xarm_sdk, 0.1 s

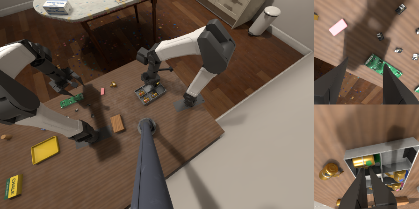R 255 -132 22, -7 30 -95, -97 -25 0, 11. L 321 298 92, -3 -2 -100, -53 85 0, 75. Camera -108 -20 619, 34 -13 -93, -35 -94 0
right.set_servo_cartesian([254.9, -132.4, 22.3, -179.8, 18.1, -75.3])
right.set_gripper_position(125)
left.set_servo_cartesian([321.1, 298.3, 92.5, -180.0, -2.0, -148.1])
left.set_gripper_position(850)

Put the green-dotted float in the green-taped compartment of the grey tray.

right.set_servo_cartesian([255.0, -132.3, 22.4, -179.8, 18.1, -75.3])
right.set_gripper_position(263)
left.set_servo_cartesian([321.0, 298.2, 92.7, -179.9, -1.9, -148.2])
